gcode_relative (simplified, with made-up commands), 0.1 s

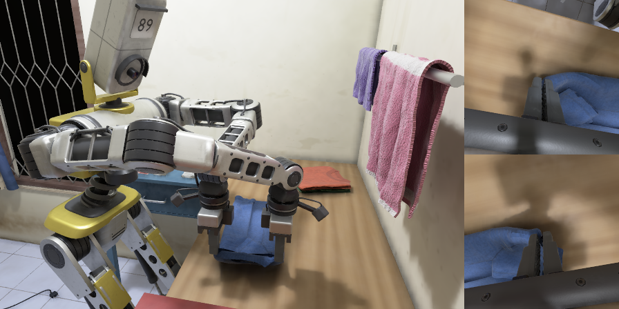R 526 -44 77, 0 -1 -100, 21 -98 1, 6. L 375 -84 78, 0 -1 -100, -20 98 -1, 3. Base. Camera 660 -657 563, -36 86 -36, 92 39 1

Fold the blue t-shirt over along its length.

T1 G91 G1 X-1.4 Y6.1 Z8.9 A-0.6 B0.0 C0.0 S7.6
T2 G91 G1 X-1.0 Y7.0 Z9.4 A-0.6 B-0.1 C0.0 S1.9
